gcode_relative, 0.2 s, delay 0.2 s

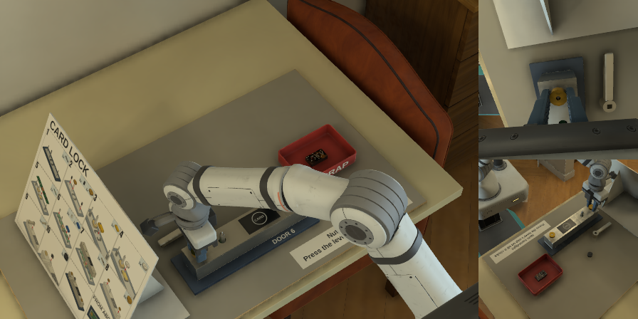R 532 327 872, -1 0 -100, 100 7 -1, 24. Camera -289 591 2261, 56 -25 -79, -45 -89 -3

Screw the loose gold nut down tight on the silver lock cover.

G91 G1 X0.2 Y-0.5 Z-0.2 A-0.3 B-0.3 C-25.6 S14.3
